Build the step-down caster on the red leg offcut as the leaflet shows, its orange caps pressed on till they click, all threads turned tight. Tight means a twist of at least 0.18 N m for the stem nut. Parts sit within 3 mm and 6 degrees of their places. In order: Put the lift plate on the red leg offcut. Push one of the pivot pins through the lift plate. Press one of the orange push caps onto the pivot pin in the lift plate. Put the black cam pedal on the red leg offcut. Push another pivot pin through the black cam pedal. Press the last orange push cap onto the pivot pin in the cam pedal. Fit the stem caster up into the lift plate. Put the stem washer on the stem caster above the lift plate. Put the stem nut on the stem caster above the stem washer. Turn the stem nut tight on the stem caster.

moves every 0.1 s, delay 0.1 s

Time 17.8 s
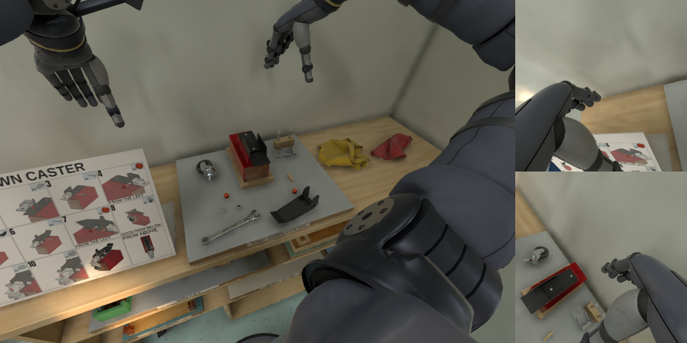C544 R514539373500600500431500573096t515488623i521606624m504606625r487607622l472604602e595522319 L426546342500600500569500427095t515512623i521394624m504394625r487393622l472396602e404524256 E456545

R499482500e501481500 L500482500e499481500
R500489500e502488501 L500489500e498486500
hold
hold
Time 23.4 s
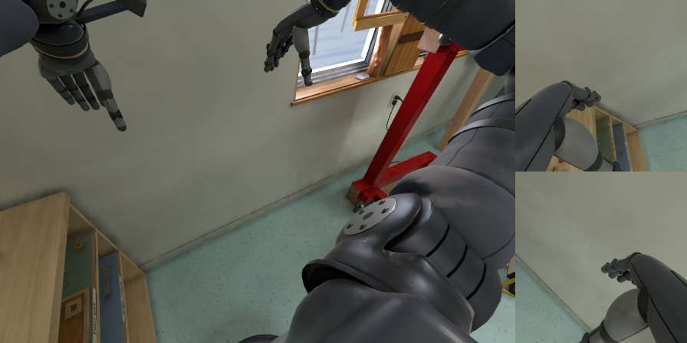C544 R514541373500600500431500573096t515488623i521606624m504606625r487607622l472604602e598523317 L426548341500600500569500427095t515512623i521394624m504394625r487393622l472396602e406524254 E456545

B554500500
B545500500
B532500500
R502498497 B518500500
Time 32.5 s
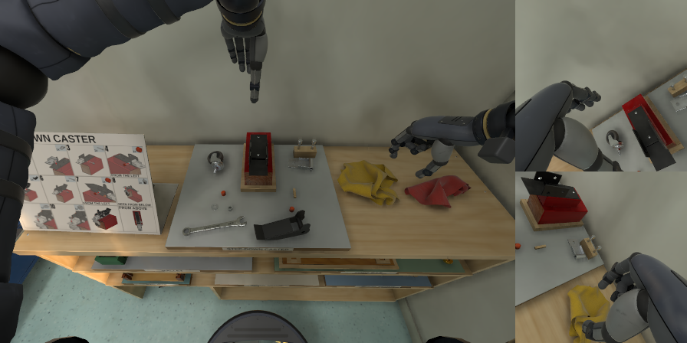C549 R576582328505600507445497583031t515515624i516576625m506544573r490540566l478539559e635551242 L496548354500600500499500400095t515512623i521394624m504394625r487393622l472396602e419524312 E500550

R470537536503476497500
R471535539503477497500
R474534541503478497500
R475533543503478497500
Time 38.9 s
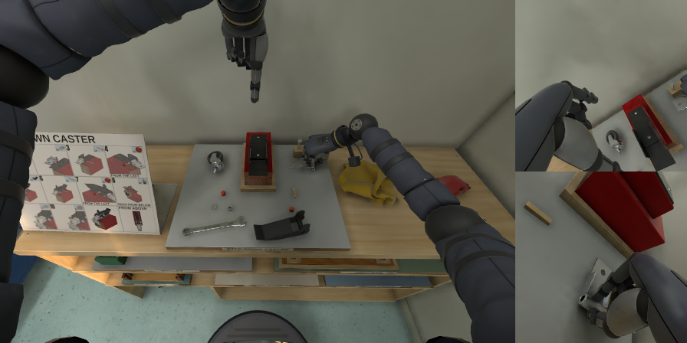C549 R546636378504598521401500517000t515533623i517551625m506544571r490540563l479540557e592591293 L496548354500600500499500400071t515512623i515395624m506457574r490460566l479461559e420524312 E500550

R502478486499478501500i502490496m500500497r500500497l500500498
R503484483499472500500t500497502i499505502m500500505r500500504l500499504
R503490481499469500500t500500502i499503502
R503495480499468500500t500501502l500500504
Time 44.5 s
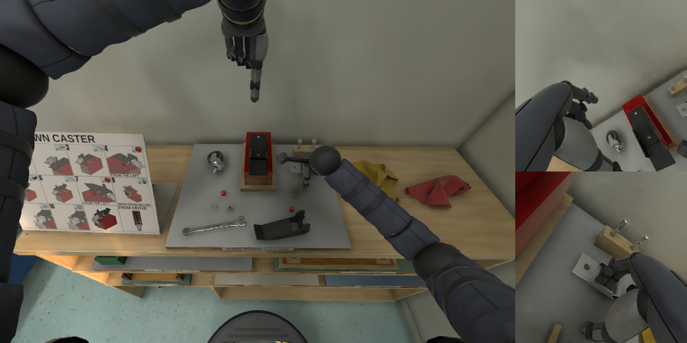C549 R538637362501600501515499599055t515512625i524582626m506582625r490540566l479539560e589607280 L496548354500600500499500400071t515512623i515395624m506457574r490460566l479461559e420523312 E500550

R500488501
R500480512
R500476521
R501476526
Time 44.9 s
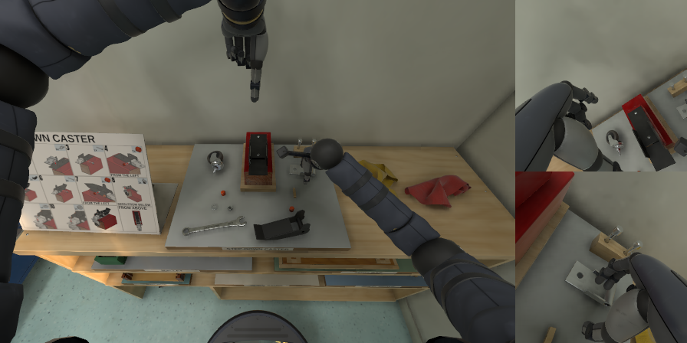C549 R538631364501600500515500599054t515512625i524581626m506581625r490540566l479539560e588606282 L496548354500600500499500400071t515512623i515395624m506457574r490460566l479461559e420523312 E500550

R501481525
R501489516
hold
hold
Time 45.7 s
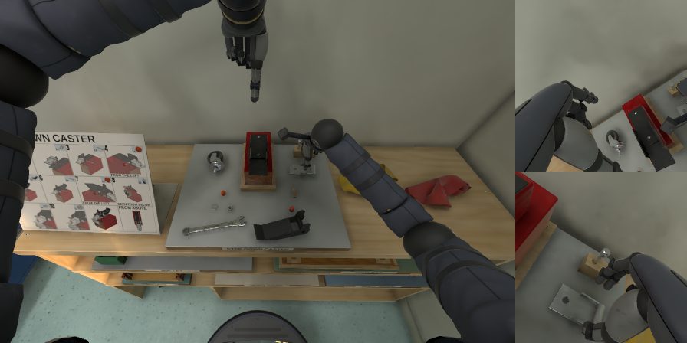C549 R538627373500600500515500599054t515512625i524581626m506581625r490540566l479539560e585601289 L496548354500600500499500400071t515512623i515395624m506457574r490460566l479461559e420523312 E500550

R500526499
R499520499
R500514499
R500507500
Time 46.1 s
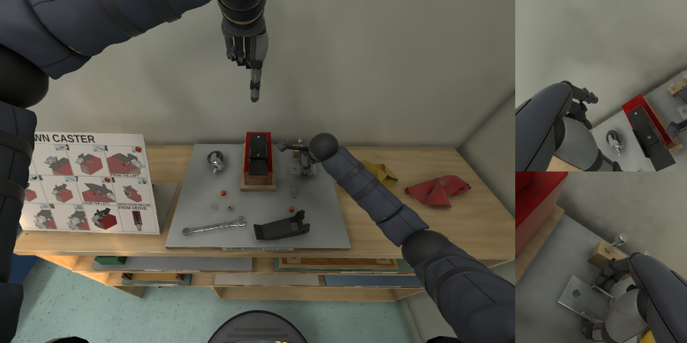C549 R538636372500600500515500599054t515512625i524581626m506581625r490540566l479539560e584605286 L496548354500600500499500400071t515512623i515395624m506457574r490460566l479461559e420523312 E500550

hold
hold
Rt500504500i500496500m500496500
Rt500505500i500495500m500495500
Rt500505500i500495500m500495500
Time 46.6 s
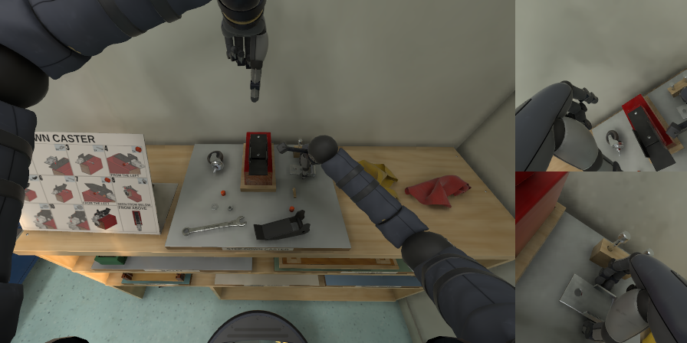C549 R538638372500600500515500599053t515513625i524580626m506580625r490540566l479539560e584605285 L496548354500600500499500400071t515512623i515395624m506457574r490460566l479461559e420523312 E500550

Rt500505500i500494500m500495500
Rt500504500i500494500m501500500
Rt499500500i500494500m500501500
Rt500504499i500497499m500498499
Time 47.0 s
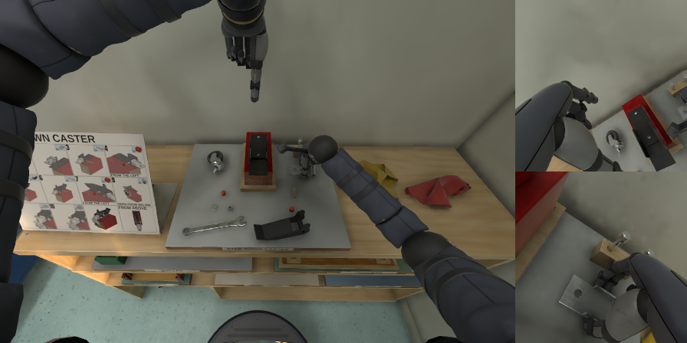C549 R538638372500600500515500599043t515517625i524574626m507576625r490540566l479539560e584605285 L496548354500600500499500400071t515512623i515395624m506457574r490460566l479461559e420523312 E500550

Rt501512498i499494499m500493499r500501498l500500498
Rt502520496i499492498m500491498r500500497
Ri499491498r500500497l501500497
R500498500t502520496i499489498m499490498r500500497
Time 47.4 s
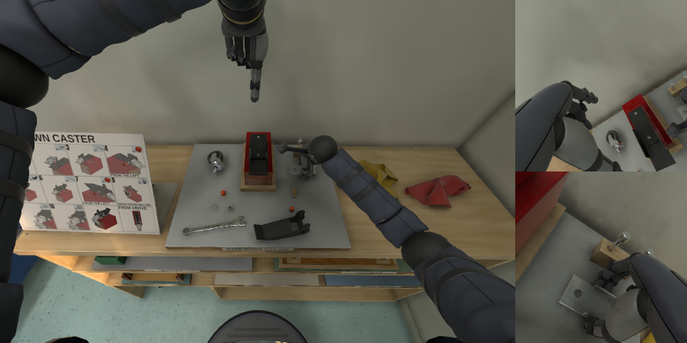C549 R538638372500600500515500599040t515519624i524574626m507574625r490540564l479539558e584605285 L496548354500600500499500400071t515512623i515395624m506457574r490460566l479461559e420523312 E500550

R500489500500499500500r500500497l501501497e504494504
R499477500500497500500r500500497
R494463496500489500500m500491497r500500497l500500498
R489453492500480500500r500501497l500500498
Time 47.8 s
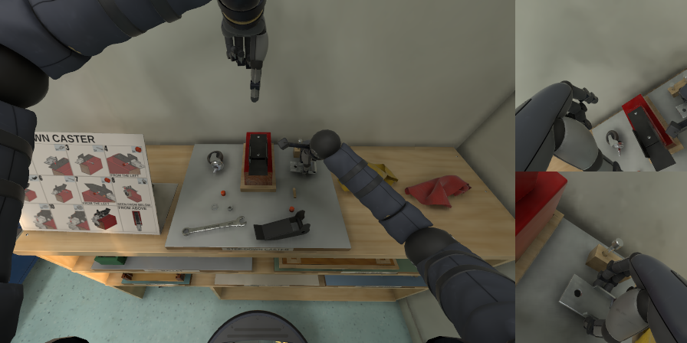C549 R538632372500600500511500599040t515519624i524573626m506574626r490540560l479540554e585603287 L496548354500600500499500400071t515512623i515395624m506457574r490460566l479461559e420523312 E500550

R485451490500473500500
R483456488500469500500
R483461488500468500500t501520496r499501498l500501499
R483463489499468501500
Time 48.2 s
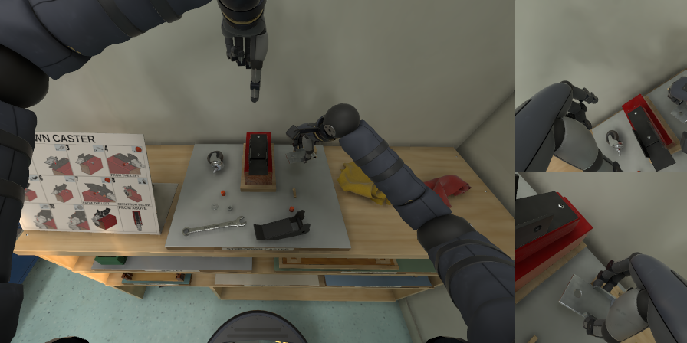C549 R531612368500600500470500595040t515518624i524573626m506573625r490541558l479540553e590596291 L496548354500600500499500400071t515512623i515395624m506457574r490460566l479461559e420523312 E500550

R482466488499468501500
R481469487500468500500r500501499l500501499
R478472485500468500500
R475475483500468500500
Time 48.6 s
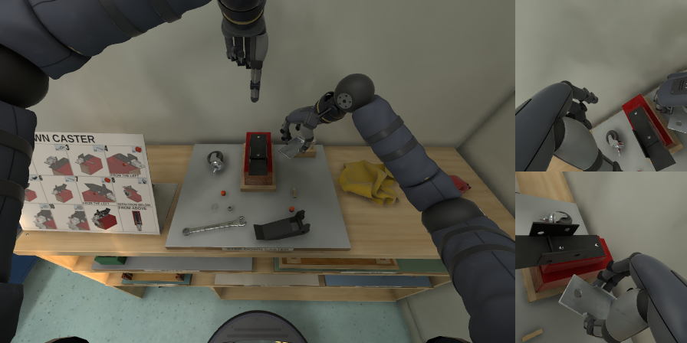C549 R523598362500600500429500571040t515518624i524573626m506573625r490542556l478541551e591589296 L496548354500600500499500400071t515512623i515395624m506457574r490460566l479461559e420523312 E500550

R470481480500468500500
R467487477499468500500
R463495475499469500500
R462501474500472501500
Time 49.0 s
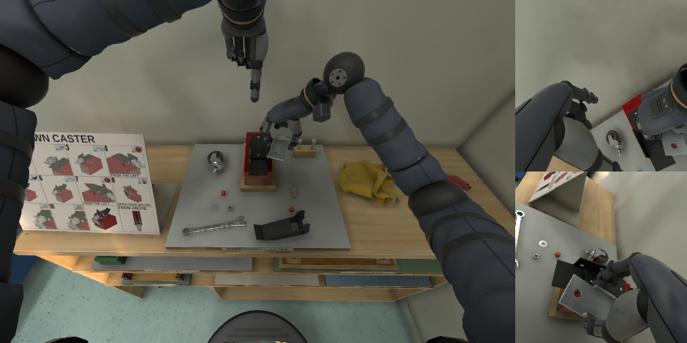C549 R512591354501600500406501535040t515518624i524573626m506573625r490542556l478542551e584584303 L496548354500600500499500400071t515512623i515395624m506457574r490460566l479461559e420523312 E500550

R469505478500479501500
R478506484500487500500
R489503492500494500500
R497501497
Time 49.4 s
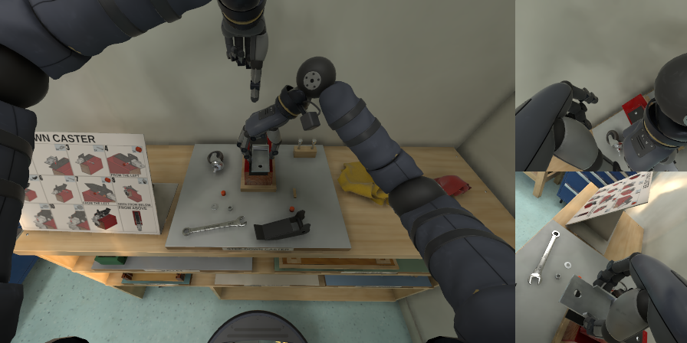C549 R498593345500600500400500502040t515518624i524573626m506573625r490542556l478542551e576585306 L496548354500600500499500400071t515512623i515395624m506457574r490460566l479461559e420523312 E500550

hold
hold
R499505499501501500500
R499511498503501500500
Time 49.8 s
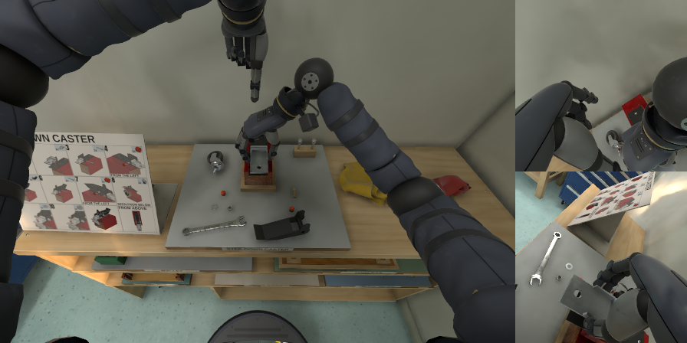C549 R498593345500600500400500502040t515518624i524573626m506573625r490542556l478542551e575585306 L496548354500600500499500400071t515512623i515395624m506457574r490460566l479461559e420523312 E500550

R499515498
R500515500
R500515500
R500514500
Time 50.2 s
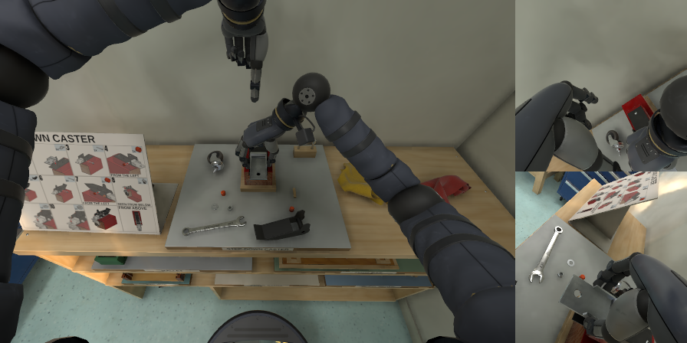C549 R497600344500600502400500502040t515518624i524573626m506573625r490542556l478542551e576588303 L496548354500600500499500400071t515512623i515395624m506457574r490460566l479461559e420523312 E500550

R500512499
R501509499
hold
R500500500
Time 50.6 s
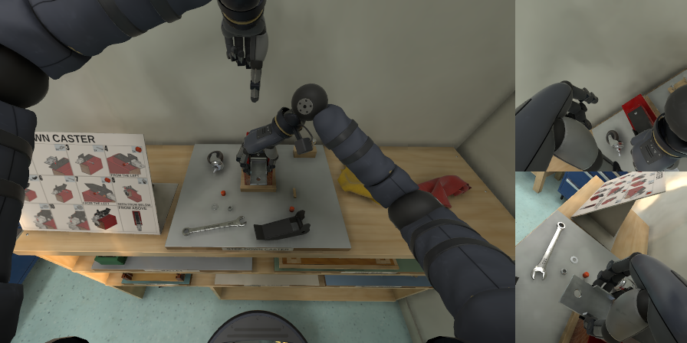C549 R497605344500600502400500502040t515518624i524573626m506573625r490542556l478542551e577591301 L496548354500600500499500400071t515512623i515395624m506457574r490460566l479461559e420523312 E500550

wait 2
R500501500t501510498i499495499m500495498
Rt500501500i500499500m500499500
Rt500499500i500502500m500502500
Rt500498500i500503500m500503500
Rt500497500i500504500m500504500
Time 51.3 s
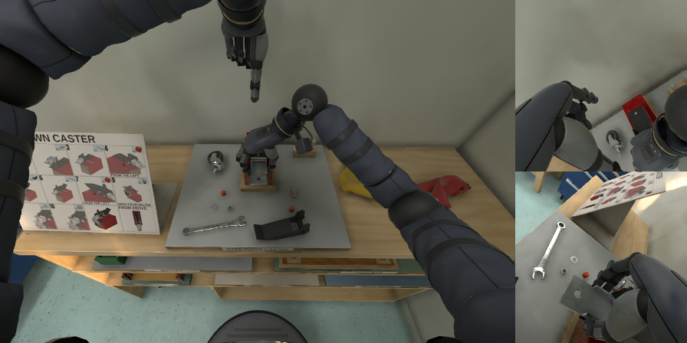C549 R497605344500600503400500502044t515516624i524575626m506575625r490542556l478542551e577591302 L496548354500600500499500400071t515512623i515395624m506457574r490460566l479461559e420523312 E500550

Rt500494500i500506500m500506500r500499502l500499501
Rt500496500r500497503l500499503
Rt500498500r500499506l500499503
Rr500499504l501499506
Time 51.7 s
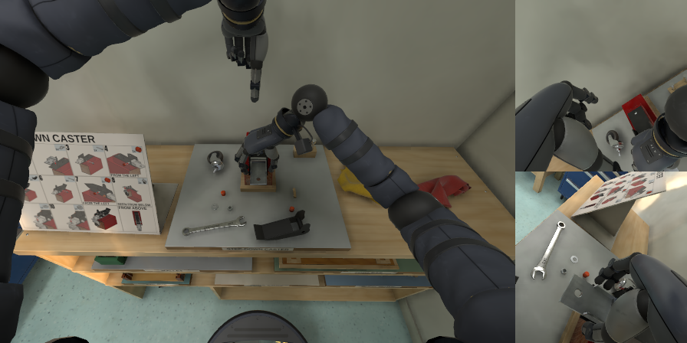C549 R497605344500600502400500502054t515512624i524580626m506581625r490541558l478541552e577591301 L496548354500600500499500400071t515512623i515395624m506457574r490460566l479461559e420523312 E500550

Rt500501500r500500503
R500494500r500500502l501499504
R500485500r500500502
R501476502500501500500r500500502
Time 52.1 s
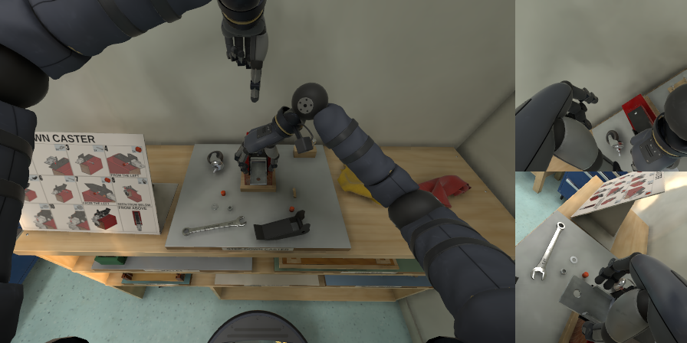C549 R497603344500600502400500503054t515512624i524581626m506581625r490540563l479539559e577591302 L496548354500600500499500400071t515512623i515395624m506457574r490460566l479461559e420523312 E500550

R505471507500503500500r500500502l500500501
R513471517500506500500r500500502
R524474529500508500500
R532482539499510501500
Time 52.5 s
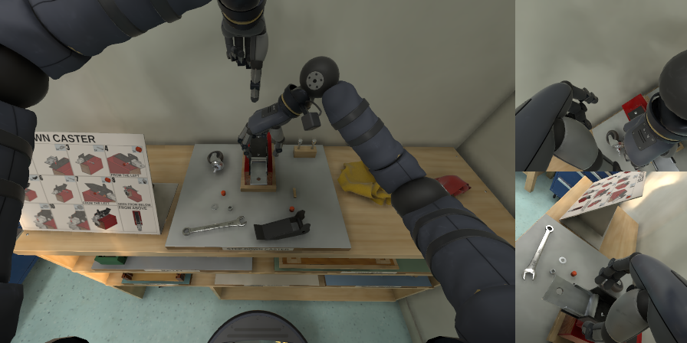C549 R500593348500600503400500507054t515512624i524581626m506581625r490540565l479539560e577585305 L496548354500600500499500400071t515512623i515395624m506457574r490460566l479461559e420523312 E500550

R536491544499512501500
R536503545500514500500
R535514544500515499500
R533524542500514500500
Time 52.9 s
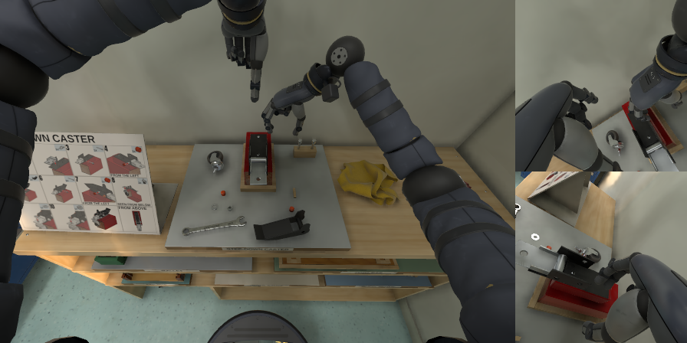C549 R517590368500600501404499527054t515512624i524581626m506581625r490540566l479539560e580578307 L496548354500600500499500400071t515512623i515395624m506457574r490460566l479461559e420523312 E500550

R531530540500514500500
R529534537500512500500
R526535533500510500500
R521531527500508500500
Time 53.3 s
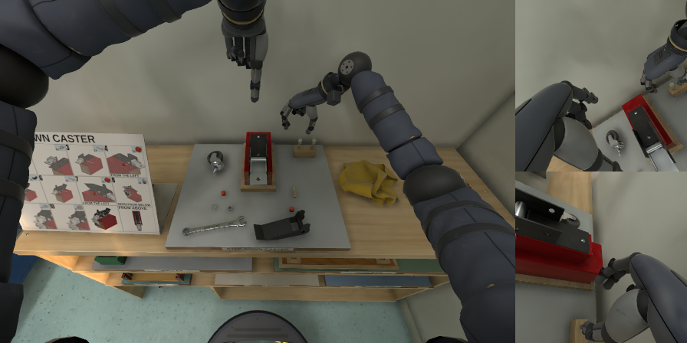C549 R530603385499600500411500545054t515512624i524581626m506581625r490540566l479539560e580578307 L496548354500600500499500400071t515512623i515395624m506457574r490460566l479461559e420523312 E500550

R515523519501505499500
R508513511501503499500
R503506504
R500501501
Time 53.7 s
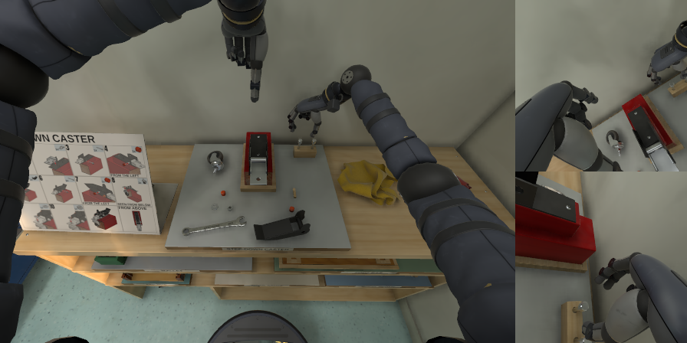C549 R536611392500600499414500551054t515512624i524581626m506581625r490540566l479539560e578578308 L496548354500600500499500400071t515512623i515395624m506457574r490460566l479461559e420523312 E500550

hold
hold
hold
R500506499t500504500i500496500m500496500 L496512499t500496501i500508501
R500512499t500512500i500488500m500488500 L491526498t500488501i500516501
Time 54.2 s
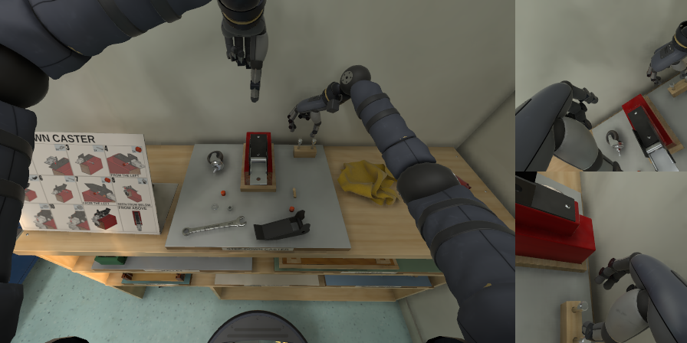C549 R536611392500600500414500551054t515513624i524581626m506581625r490540566l479539560e577578308 L496548354500600500499500400071t515512623i515395624m506457574r490460566l479461559e420523312 E500550

R500516499t500512500i500488500m500488500 L485541497i500515501
R499518500t500503500i499498500m500499500 L481552496t500487500i500513500
R499517500t501509498i499496499m500497499r500500498l500500498 L478559495t500488500i500513500e472531495
R500512500t500499500i500498500m500499500r500500501l501500500 L478561494t500487500i500512500e474530493
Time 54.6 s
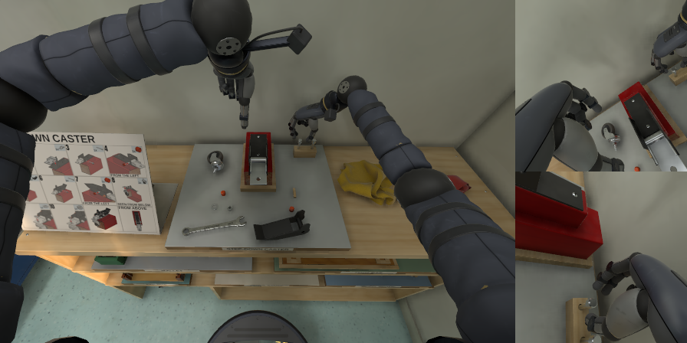C549 R536619392500600500414500551035t515522624i524571626m506572625r490540566l479539560e577580307 L489568353500600500499500400046t515497624i515415625m506457574r490460566l479461559e412533312 E500550

R501508500501500500500t500506499i500494499m500495499r500500499l500500499 L479561494t500488500i500512500e474531491
R500507499t499499500i500499500m500498500r500500501l500500501e501502499 L479561494500501500500t500489500i500511500
R500505499t500505500i500498500m500498500l500499500 L479561495t500490500i500505500
R500501500t500498501i500501501m500501501l500500501 L478561495t500491500i500504500
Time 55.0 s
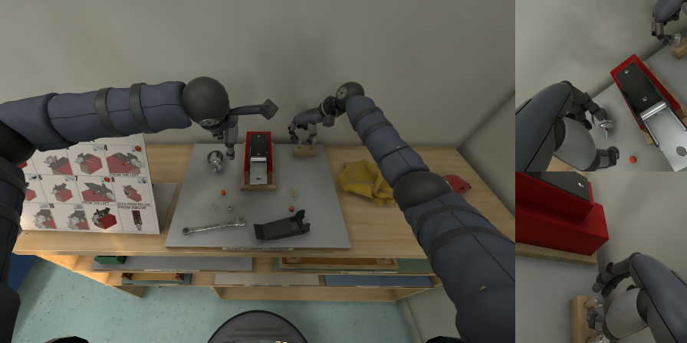C549 R536622392500600500414500551026t515527624i524567625m506568625r490540565l479539559e577583306 L479594350500600500499500400023t515482624i515430625m506457574r490460566l479461559e401546308 E500550

Rm500500501 L479560494t500496499i500508498
Ri500502500 L481555495t502478493i504527491m500500497r500500498l500500498
Rt500499500 L485543496t500498500i500502500m500499500r500499500l500501500
L490528497t502483495i502512496m500500499r500500498l500500499e493510493
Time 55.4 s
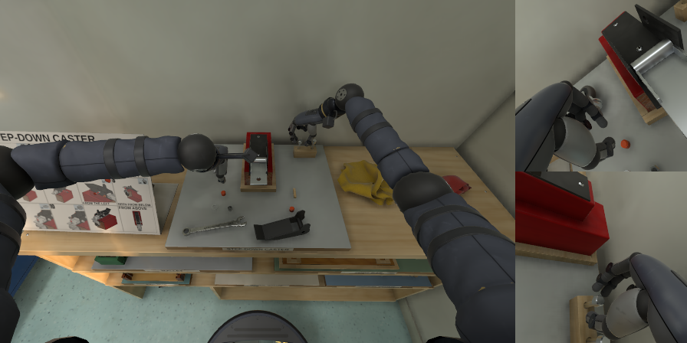C549 R536623392500600500414500551028t515525625i524568626m506568626r490540566l479539560e577582306 L472617348500600500499500400006t516471623i517442623m506457573r490460566l479461559e393560303 E500550

L495514499t499509503i498485504m500500502r500500501l500500501
Li498488503
Lm500500501
hold
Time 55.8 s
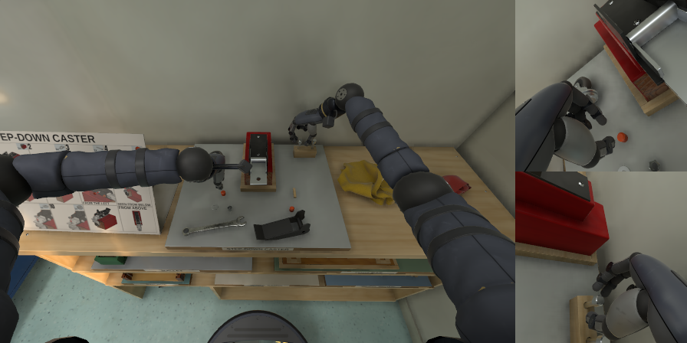C549 R536623392500600500414500551028t515525624i524569625m506568626r490540566l479539560e577582306 L469625348500600500499500400008t516470623i516437625m506457574r490460566l479461559e391563301 E500550

hold
hold
Rt500505500i500495500m500494500
hold
Rt500505500i500495500m500494500
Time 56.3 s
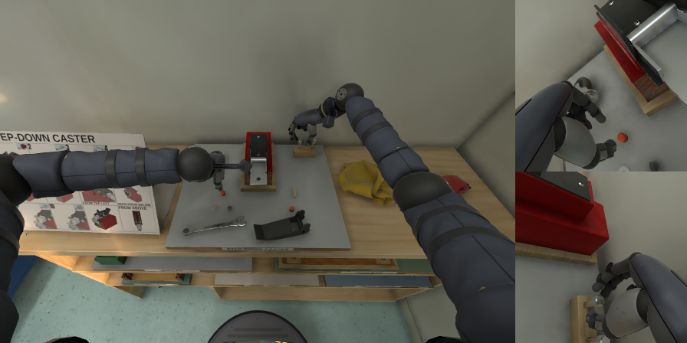C549 R536623392500600500414500551026t515526624i524568626m506567626r490540566l479539560e577582306 L469625348500600500499500400014t515474624i515433626m506456574r490460566l479461559e391563301 E500550

Rt500504500i500495500m500494500
Rt500504500i500495500m500494500
Rt500504500i500494500m500494500
Rt500505500i500494500
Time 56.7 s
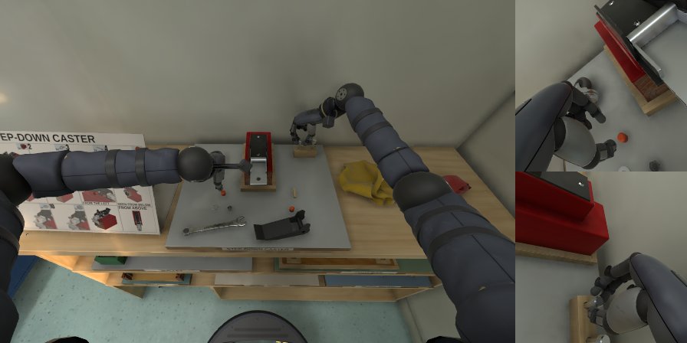C549 R536623392500600500414500551011t515533625i524560626m507558626r490540566l479539560e577582306 L469625348500600500499500400014t515474624i515433626m506456574r490460566l479461559e391563301 E500550

Rt499500500i500494500m500499499
Rt500503499i500498499m500497498
Rt501510497i499496498m499493497r500500499l500500499
Rt502517494i498494497m499491496r500500497l501500497
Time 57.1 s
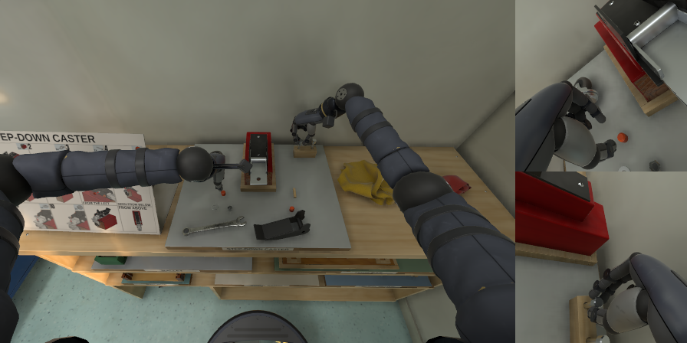C549 R536623392500600500414500551009t515533625i524556626m507557626r490540566l478539560e577582306 L469625348500600500499500400014t515474624i515433626m506456574r490460566l479461559e391563301 E500550

Rt502515495m499492497
R500494500r500500497l501501497 L500505499
R500485500t501513496r500500497l501500497 L500514499
R500476500499500500500r500500497l500500498 L500521499
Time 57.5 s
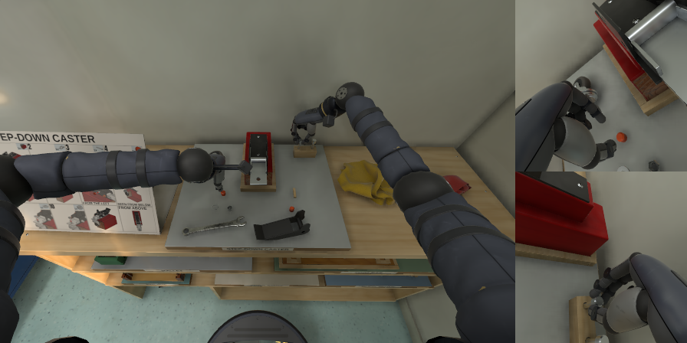C549 R536621392500600500414500551006t516535624i524556626m506555626r490540562l479540556e577582306 L469626348500600500499500400014t515474624i515433626m506456574r490460566l479461559e391563301 E500550

R500472499498501501500r500500497l500500498 L500524499
R499474496495506504500 L500522500
R499481490488513507500m500494497r500501497l500501498 L500517500
R498487486483518510500 L500510500
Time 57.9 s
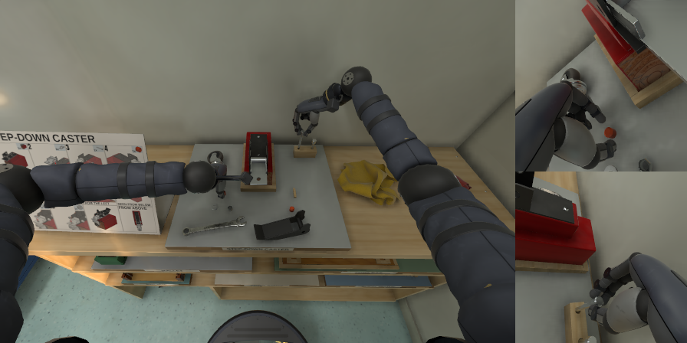C549 R536610391496600495418500557006t515535624i524556625m506555626r490540559l479540554e578578308 L469636348500600500499500400014t515474624i515433626m506456574r490460566l479461559e393569300 E500550

R498492484481520511500
R498495484480521511500t500513496r499501499l500501498
R499498485480521512500
R499499486480521512500
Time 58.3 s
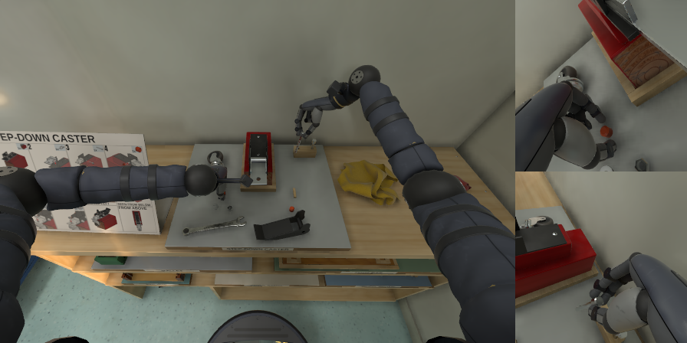C549 R534607383475592471438507578006t515535624i524556625m506555626r490541557l478541552e581580306 L469638348500600500499500400014t515474624i515433626m506456574r490460566l479461559e393570300 E500550

R499500486480521512500r500502499
R499500485480521512500e512512489
R499500485479520512500e512512487
R499501485479520512500e509516485
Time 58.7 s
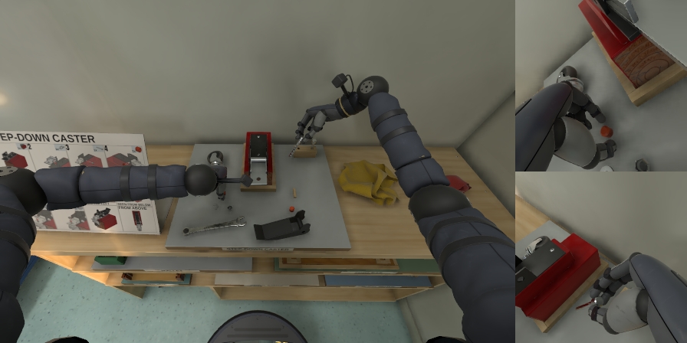C549 R533606376448574458462523590006t515535624i524556625m506555626r490543556l478541551e585586301 L469637348500600500499500400014t515474624i515433626m506456574r490460566l479461559e393570300 E500550

R499501485480521512500t501514495i498492497m500493497
R499502485480521512500
R499502484480520513500t501515495
R498502483480520513500
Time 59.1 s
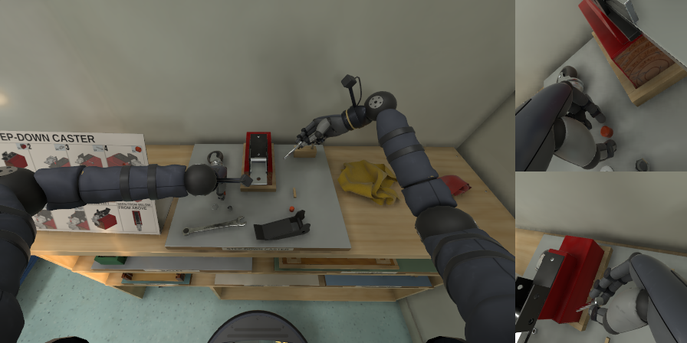C549 R531606370423550460484545588006t515535624i523556625m506555626r490543556l478541551e589594294 L469637348500600500499500400014t515474624i515433626m506456574r490460566l479461559e393570300 E500550

R498502483479520512500
R497502482479520513500
R497502480480520513500
R497502478480520512500
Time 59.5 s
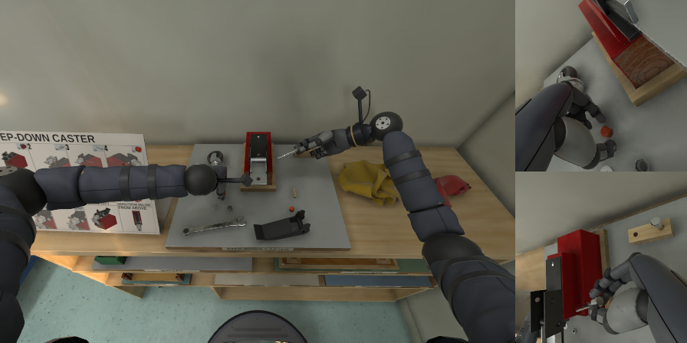C549 R529606363406523475497568573006t515535624i523556625m506555626r490543556l478541551e592602283 L469637348500600500499500400014t515474624i515433626m506456574r490460566l479461559e393570300 E500550

R496502478481519512500
R496501480484516511500
R496501483489511508500
R497500489493506505500
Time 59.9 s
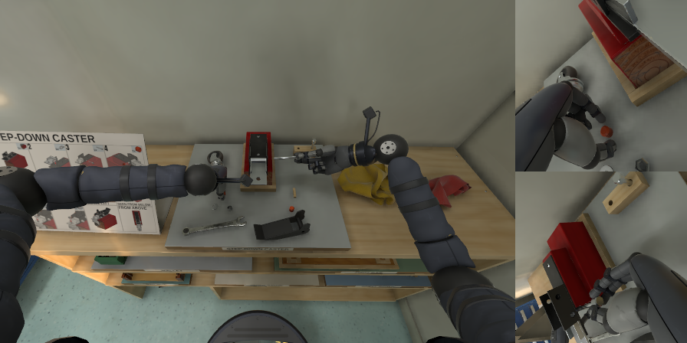C549 R527606356400505496502583555006t515535624i523556625m506555626r490543556l478541551e595610270 L469637348500600500499500400014t515474624i515433626m506456574r490460566l479461559e393570300 E500550

R499500495
hold
hold
hold
R494501501
